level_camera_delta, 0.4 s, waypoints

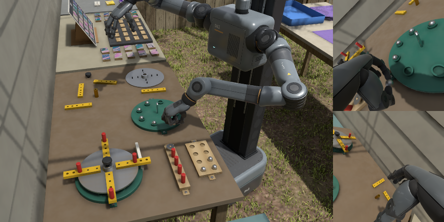R -205 532 1365, 0 100 0, -81 0 -59, 96, tips 17 -13 122, 29 106 123, 6 107 125, -18 107 121. L 31 828 1050, 1 100 -1, 99 -1 13, 5, tips 17 -30 107, 25 -60 109, 6 -45 64, -13 -42 57. Base. Camera 871, 0 58 81, 100 0 0

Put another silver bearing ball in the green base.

R500500500 L477520547501513500495t502493497i499508496m500500500r500501501 B500500500
